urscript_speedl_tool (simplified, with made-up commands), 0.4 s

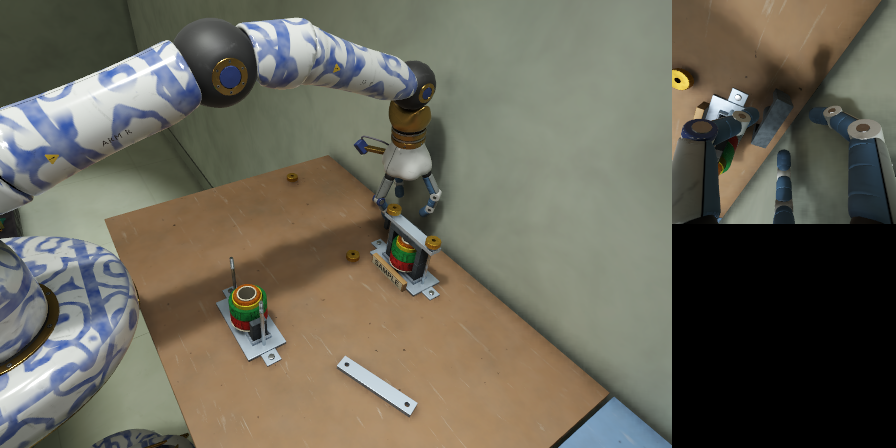R 165 512 692, 11 99 7, 82 -13 56, 65, tips 0 -40 146, 35 20 146, -35 20 147. Base. Camera 1430, 4 64 77, 100 -6 0

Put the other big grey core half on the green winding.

speedl(in_tool([-0.009, -0.006, 0.034, -0.01, -0.02, 0.02]), a=5)
rq_move(169)
set_thumb([0.000, 0.014, -0.002])
set_index([-0.016, -0.009, -0.002])
set_middle([0.018, -0.008, -0.005])
set_base([0.000, 0.000, 0.000])
